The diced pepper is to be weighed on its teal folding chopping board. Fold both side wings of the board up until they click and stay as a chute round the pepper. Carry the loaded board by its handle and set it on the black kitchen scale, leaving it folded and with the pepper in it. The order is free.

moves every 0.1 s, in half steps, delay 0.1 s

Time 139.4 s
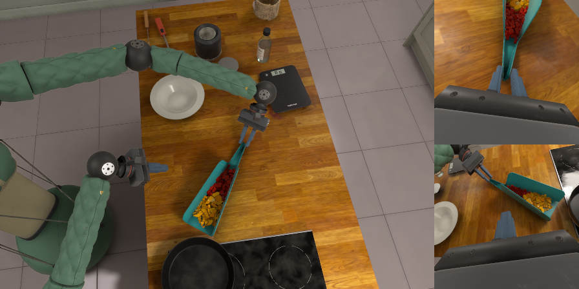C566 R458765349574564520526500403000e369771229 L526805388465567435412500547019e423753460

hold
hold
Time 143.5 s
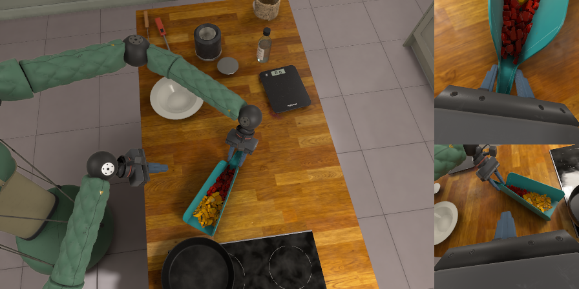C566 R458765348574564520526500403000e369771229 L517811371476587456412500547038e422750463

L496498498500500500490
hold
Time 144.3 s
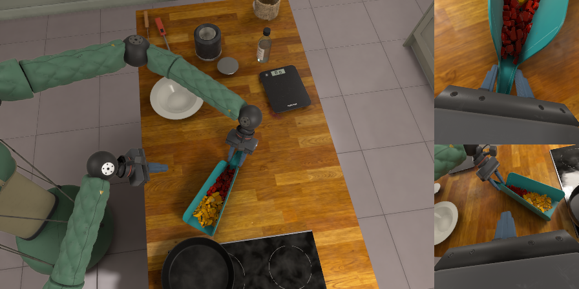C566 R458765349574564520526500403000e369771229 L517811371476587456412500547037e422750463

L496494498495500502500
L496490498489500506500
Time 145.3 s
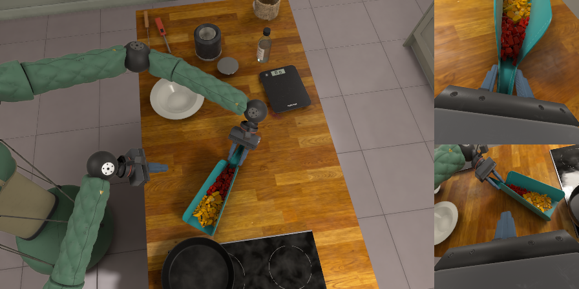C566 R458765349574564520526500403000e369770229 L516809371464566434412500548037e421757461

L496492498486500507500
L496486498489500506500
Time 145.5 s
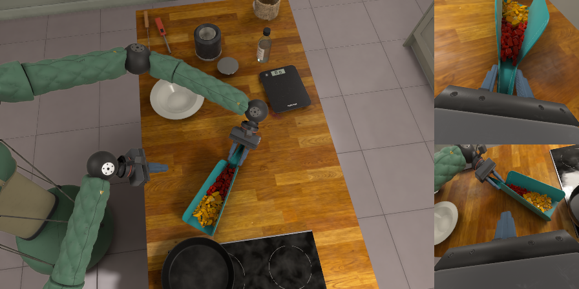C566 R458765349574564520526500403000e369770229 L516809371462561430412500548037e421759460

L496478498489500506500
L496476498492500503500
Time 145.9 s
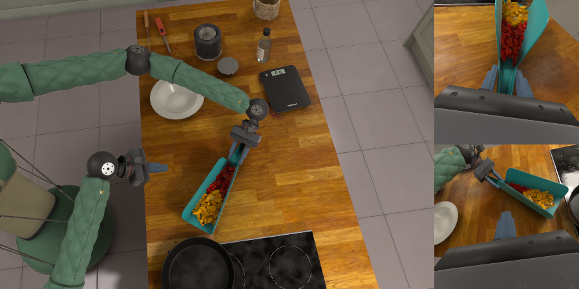C566 R458765349574564520526500403000e369770229 L516806371460555427412500548037e421760460

L498478499495498502500
hold
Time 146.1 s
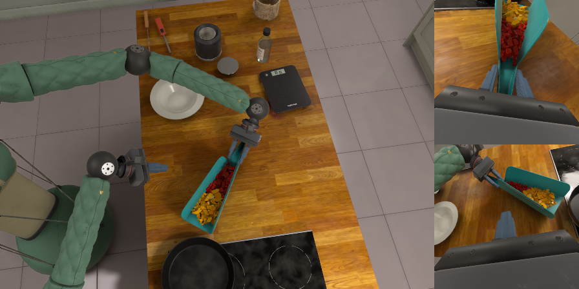C566 R458765349574564520526500403000e369770229 L516805370460554426412500548037e420760460

L498490499497500503500
L496492498
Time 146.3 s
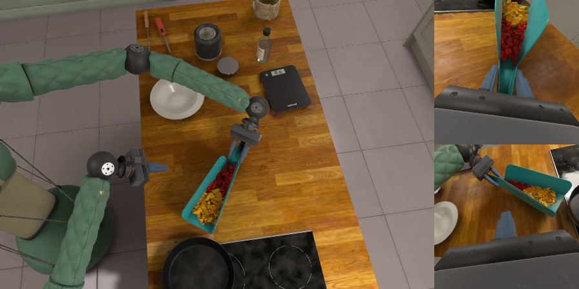C566 R458765349574564520526500403000e369770229 L516804370460554425412500547037e420759460

hold
L496494500496500500500
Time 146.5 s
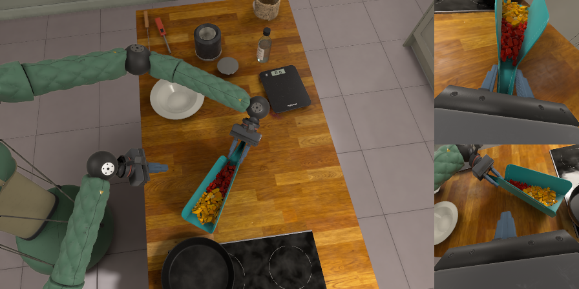C566 R458765349574564520526500403000e369770229 L516803370459553426412499548037e421759460

hold
hold
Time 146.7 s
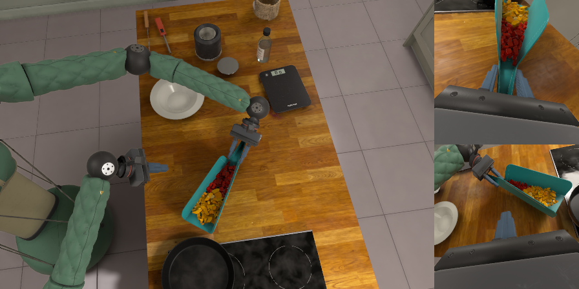C566 R458765349574564520526500403000e369770229 L516803370460553426412500548037e420759460

hold
hold
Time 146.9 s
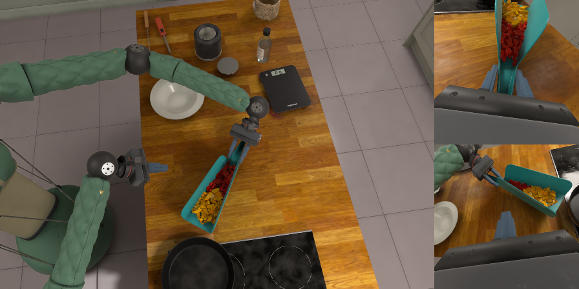C566 R458765349574564520526500403000e369770229 L516803371460553425412500548037e420760460

L499492502497498503500
L500490506497494503500
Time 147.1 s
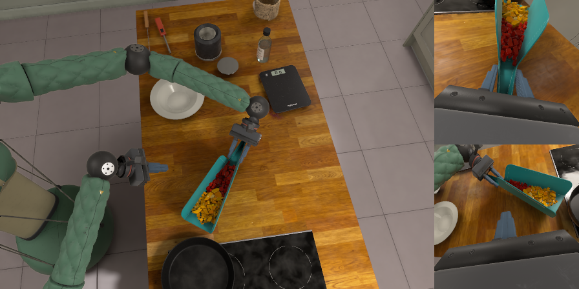C566 R458765349574564520526500403000e369770229 L516803371460553425412500548037e420760460

L500488511497488501500
L501486518497486501500
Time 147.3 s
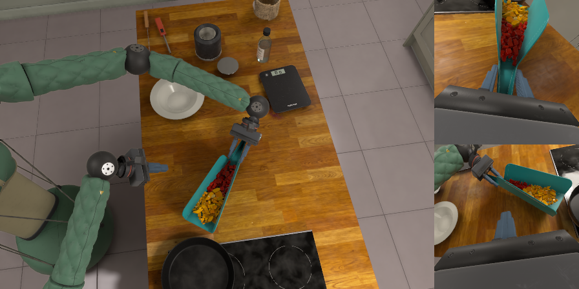C566 R458765348574564520526500403000e369770229 L516803371461552424411500546037e420760461

L503484523497482501500e495492513
L504482528497478501500e489492521
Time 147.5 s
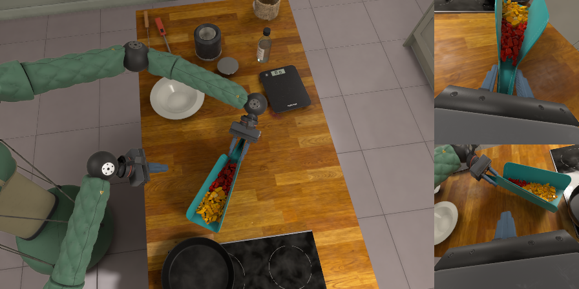C566 R458765349574564520526500403000e369770229 L517802373465553422409500541037e418759464

L506476533497474501500e481494529
L508478538497470501500e475498533
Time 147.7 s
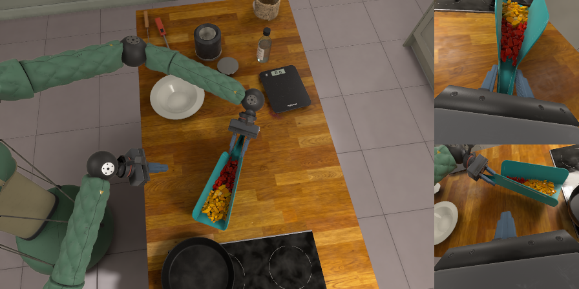C566 R458765349574564520526500403000e369770229 L518801376472553420406500533037e416757469

L511474541497466501500e474496537
L510476543497466501500
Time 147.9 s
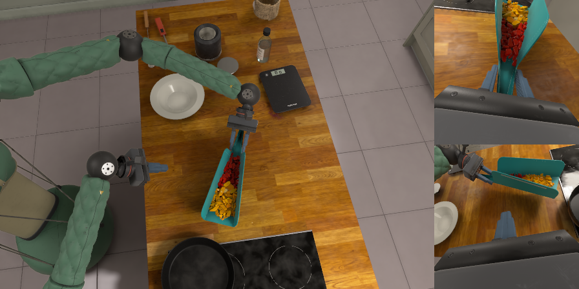C566 R458765349574564520526500403000e369771228 L519799380481553417402499522037e412755475

L510478543496466500500
L512480544496464500500
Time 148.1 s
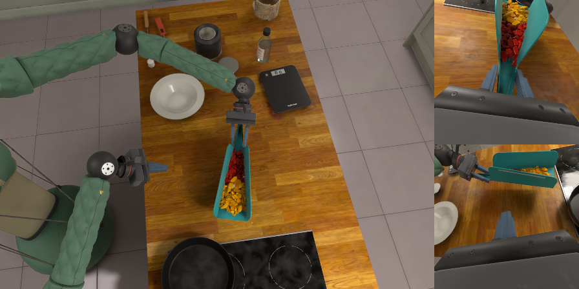C566 R458765349574564520526500403000e369771228 L520797384492553416400499509037e408753481

L510484543498466499500
L510484543498466499500
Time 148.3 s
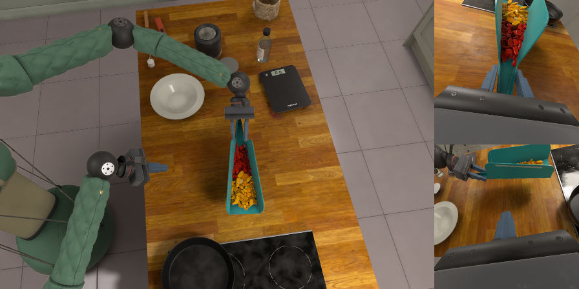C566 R458765349574564520526500403000e369771228 L522796389504553415400499495037e404751487

L510486543498466499500
L513488542496464500500
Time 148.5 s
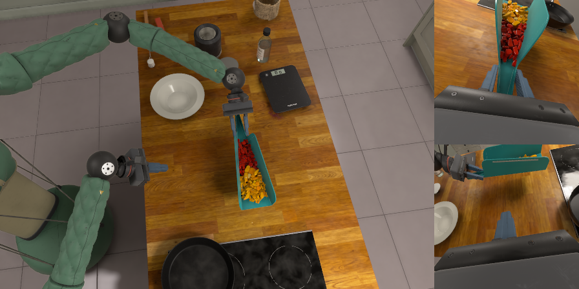C566 R458765349574564520526500403000e369771228 L523795394515553417402499482037e400748492

L511490541496464498500
L510494543498464499500
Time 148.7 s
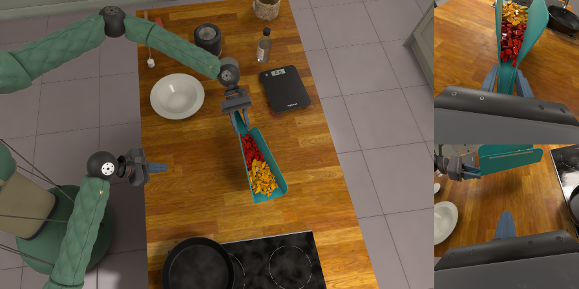C566 R458765349574564520526500403000e369771228 L525794398526553419405499469037e396745496

L512492544498464499500
L513492542498464499500
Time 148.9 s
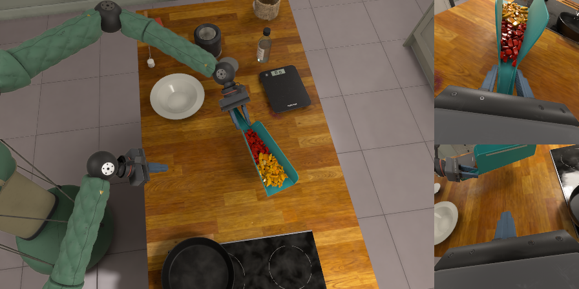C566 R458765349574564520526500403000e369771228 L527794403537553424410499456037e393742499

L510490543498464499500
L510490543499466497500
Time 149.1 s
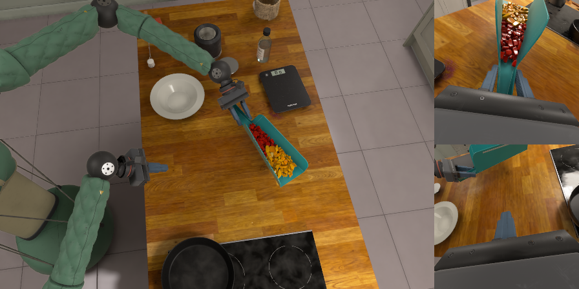C566 R458765349574564520526500403000e369771228 L528794408547554430418498443037e390739502

L510492543499466497500
L509492541498464499500
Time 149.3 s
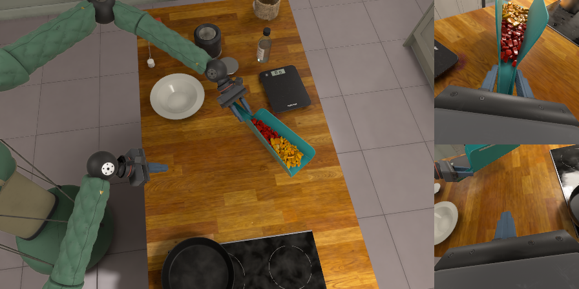C566 R458765349574564520526500403000e369771228 L530794413556554437426498433037e388736504

L508492538498466499500
L507492535499470497500
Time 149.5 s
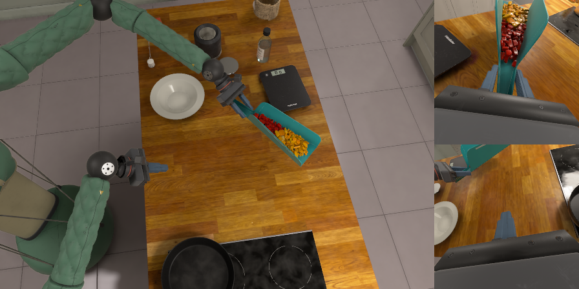C566 R458765349574564520526500403000e368771228 L531794418564554446436498423037e386733506

L505496535499470497500
L506498537499468497500
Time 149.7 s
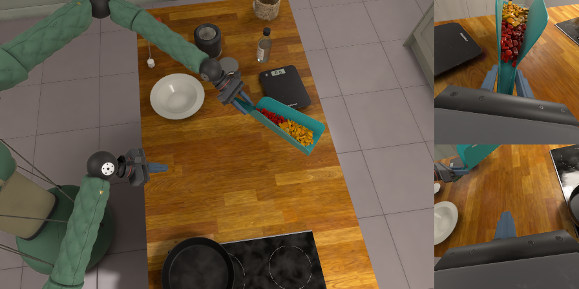C566 R458765349574564520526500403000e368771228 L533794422570554454446498416037e385732507

L506498537499468497500
L507500540499466497500
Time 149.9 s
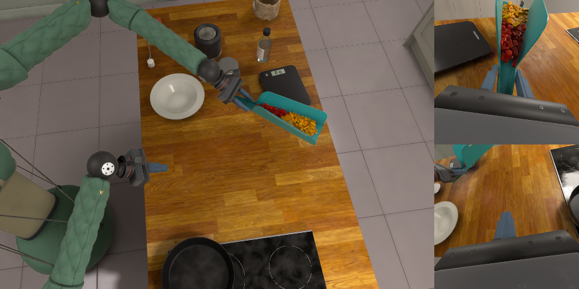C566 R458765349574564520526500403000e369771228 L534794426575555463456499410037e384732507

L511500541499464497500
L511504541499464497500
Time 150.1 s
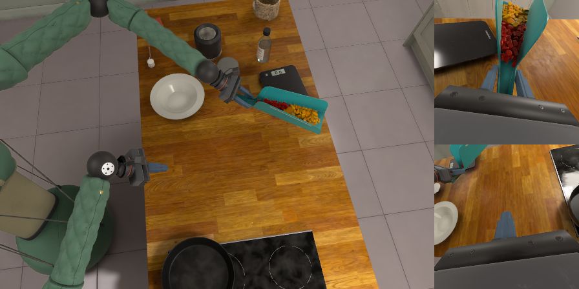C566 R458765349574564520526500403000e369771228 L535795431579555473468499405037e384732507

L512504540499466497500
L511506537501468498500e520520483
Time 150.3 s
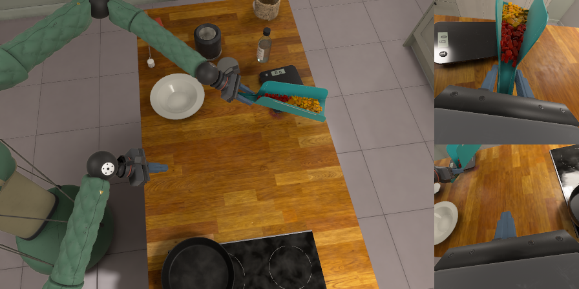C566 R458765349574564520526500403000e368771228 L536795435582555484482498402037e385733507

L509506534501470498500e524522480
L507508529501476498500e524524480
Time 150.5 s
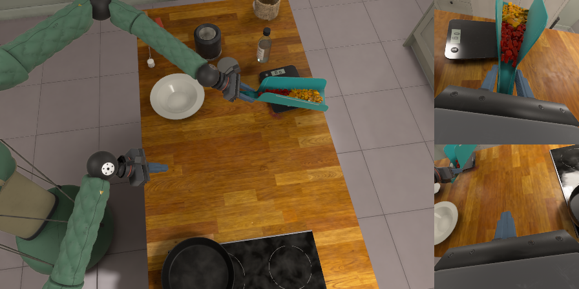C566 R458765349574564520526500403000e368771228 L538797440583555494494498400037e386734506

L504512526500480500500e521524481
L503512519500484500500e521522481
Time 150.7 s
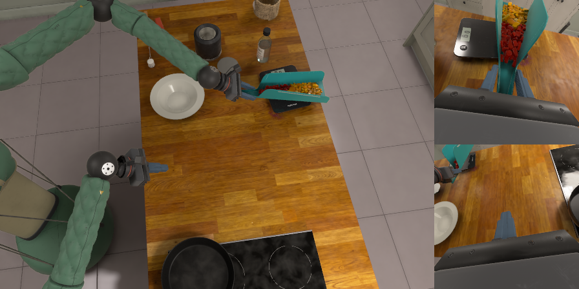C566 R458765349574564520526500403000e368771228 L539798443583556502504499400037e387736505

L501512513500488500500
L499514508500492500500
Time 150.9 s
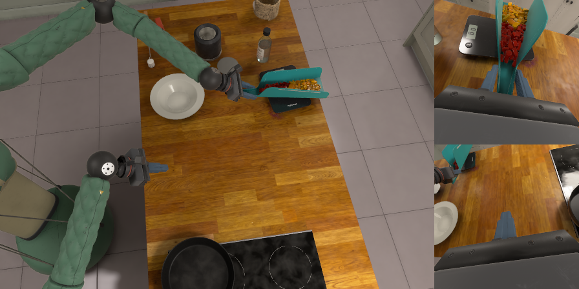C566 R458765349574564520526500403000e368770228 L540800445582557508510499401037e388737504

L498512504500496500500
L498510499501500498500
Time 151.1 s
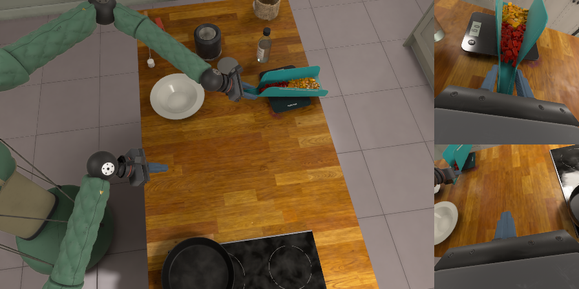C566 R458765349574564520526500403000e368771228 L540803446580558510514499401037e389737503

L496506498503500499500
L496504498502500501500
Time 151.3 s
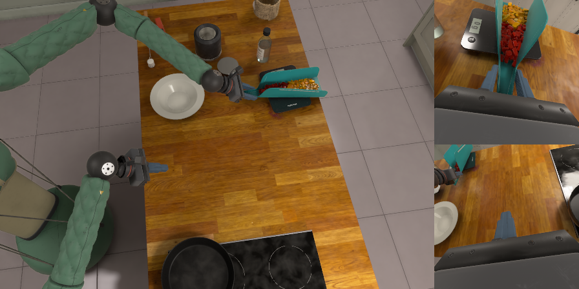C566 R458765349574564520526500403000e368771228 L540804446580559510514499401037e389738503

L496502498500500504500
L496502498500500506500
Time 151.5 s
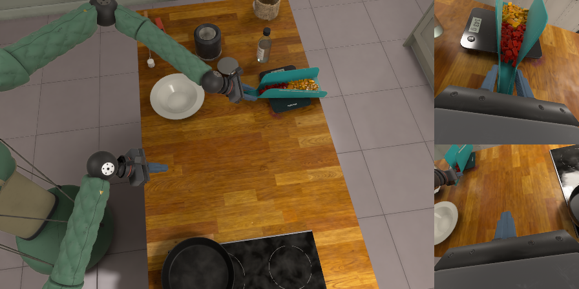C566 R458765349574564520526500403000e368771228 L540805446580559511514499401037e390739502

L496500498500500506500
L497498501500500506500
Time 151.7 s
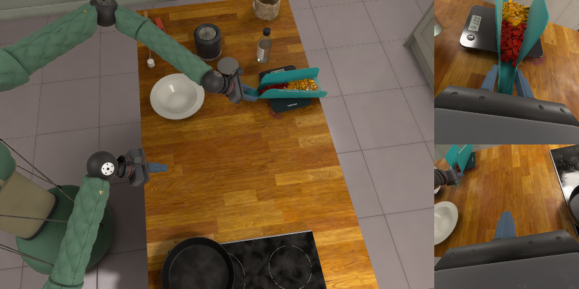C566 R458765349574564520526500403000e368771228 L540806446579561511514499401037e390739502

L497496501500502506500
L496496498500500506500
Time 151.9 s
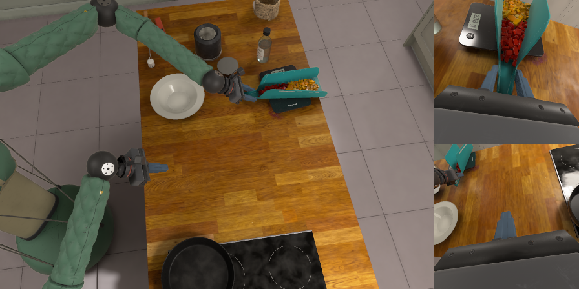C566 R458765349574564520526500403000e368771228 L540806446577562511514500401037e390739502

L496496498
L496496498499500502500
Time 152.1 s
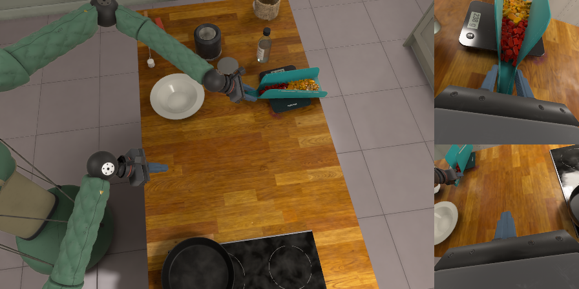C566 R458765349574564520526500403000e368771228 L540806446576564510514500401037e390739502

L496496500499500502500
hold
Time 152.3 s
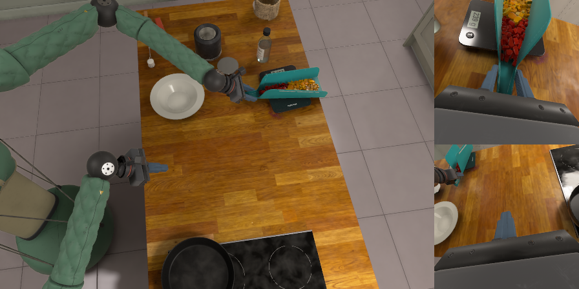C566 R458765349574564520526500403000e368771228 L540806446576565510514500401037e391739502

hold
L498496499501500503529
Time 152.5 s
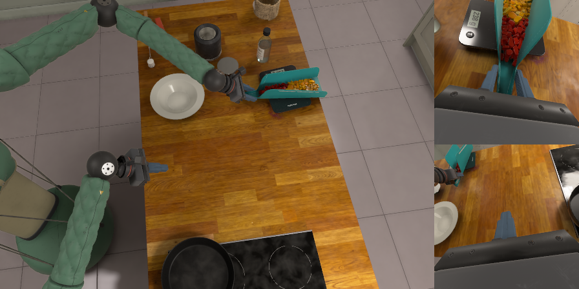C566 R458765349574564520526500403000e368771228 L540806446575565510514500401037e391739502

hold
hold
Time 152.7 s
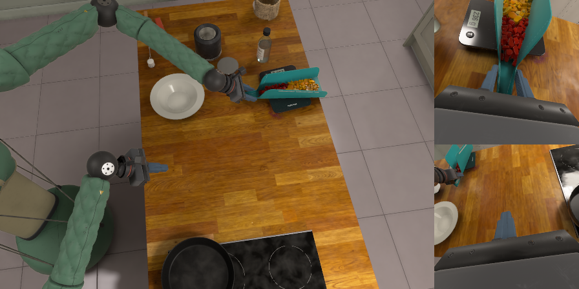C566 R458765349574564520526500403000e368771228 L540807446575566510514500401037e391739501

hold
hold
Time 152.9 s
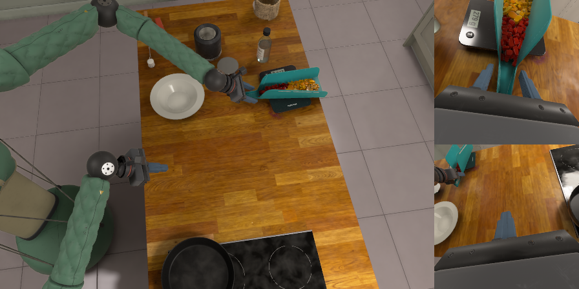C566 R458765349574564520526500403000e368771228 L540807446574566511514500401066e391739501

hold
L496494498
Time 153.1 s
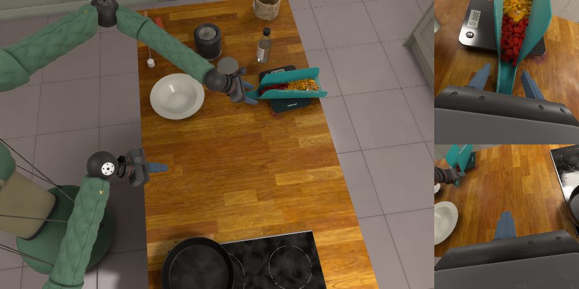C566 R458765349574564520526500403000e368771228 L540807446574566511514500401066e391739501

L494490498
L494484500
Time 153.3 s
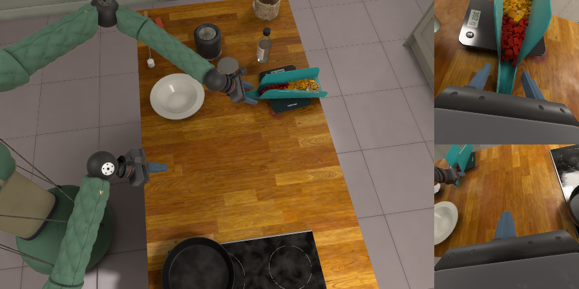C566 R458765349574564520526500403000e368771228 L540807446574566511514500401066e391739501

L492476499
L488468497
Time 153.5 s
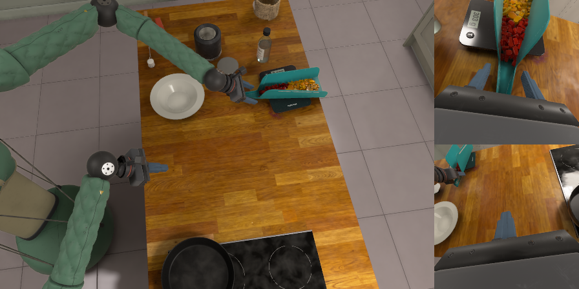C566 R458765349574564520526500403000e368771228 L540806446574566511514500401066e391738502

L484456498
L479444498
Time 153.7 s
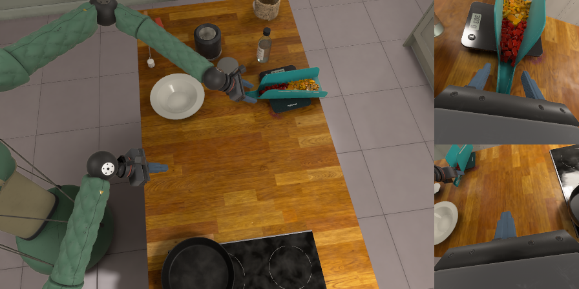C566 R458765349574564520526500403000e368771228 L539803446574566511514500401066e390737502

L472436495
L467432495
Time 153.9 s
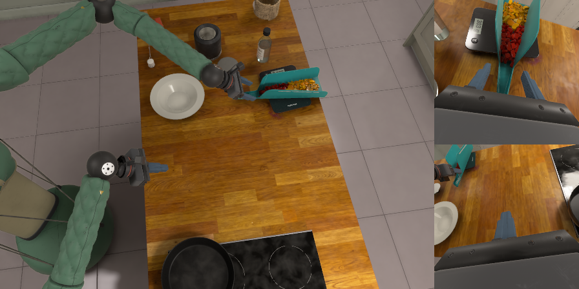C566 R458765349574564520526500403000e368771228 L537797446574566511514500401066e388735504

L464426493
L462424493
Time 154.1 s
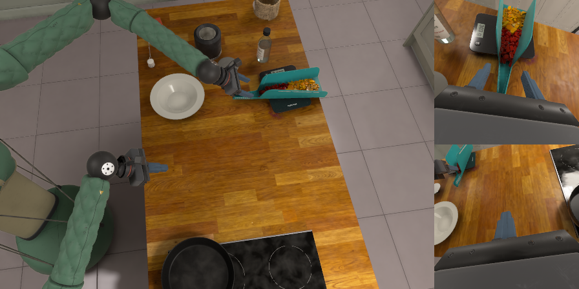C566 R458765349574564520526500403000e368771228 L534791446574566511514500401066e386732506

L464434493
L469440496
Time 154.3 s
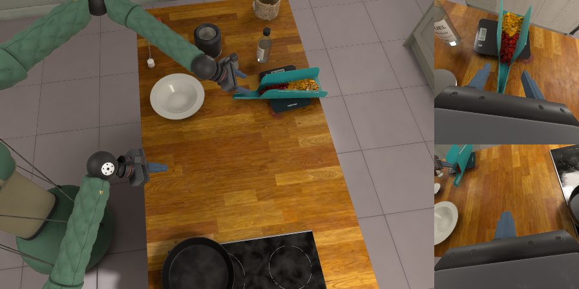C566 R458765349574564520526500403000e368771228 L530783445574566511514500401066e383729508

L477456497
L486472498
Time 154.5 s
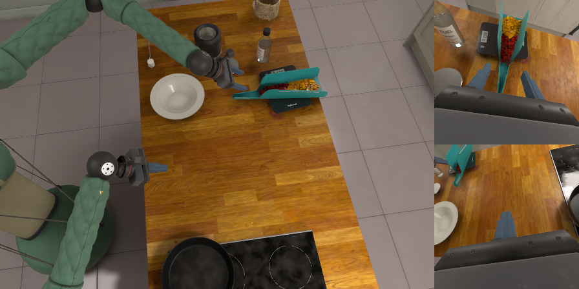C566 R458765349574564520526500403000e368771228 L527777444574566511514500401066e381727510

L492486499
hold
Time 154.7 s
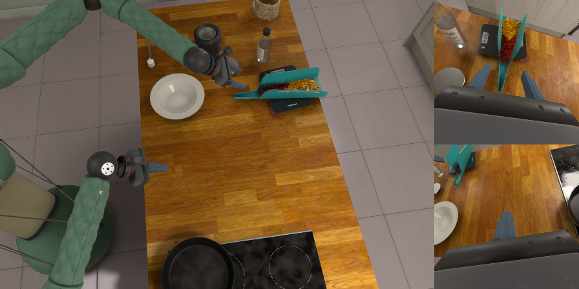C566 R458765349574564520526500403000e368771228 L525774444574566511514500401066e380726510

hold
hold
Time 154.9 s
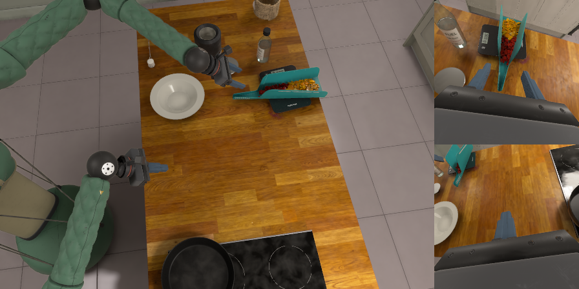C566 R458765349574564520526500403000e368771228 L525774444574566511514500401066e380726511

hold
hold
